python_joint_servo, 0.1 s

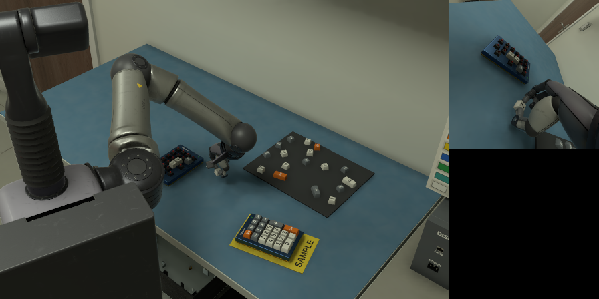R joints 108 15 -65 119 -64 82 42, 292 -455 829, 0 0 -100, 100 -3 0, 5, tips 15 26 90, 15 51 92, 5 37 58, -8 35 51. Torso joints 724. Base. Camera -682 65 1787, 68 -38 -62, -48 -88 1
arm.servo_j([1.887, 0.256, -1.141, 2.069, -1.114, 1.423, 0.739])
arm.gripper.move(0.005)
arm.move_thumb(0.015, 0.026, 0.090)
arm.move_index(0.015, 0.051, 0.092)
arm.move_middle(0.005, 0.037, 0.058)
arm.move_ring(-0.008, 0.035, 0.051)
torso.move(0.724)
base.move(0.000, 0.000, 0.000)

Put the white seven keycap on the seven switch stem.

arm.servo_j([1.954, 0.144, -1.157, 2.170, -1.050, 1.319, 0.907])
arm.gripper.move(0.001)
arm.move_thumb(0.015, 0.029, 0.089)
arm.move_index(0.015, 0.049, 0.091)
torso.move(0.722)
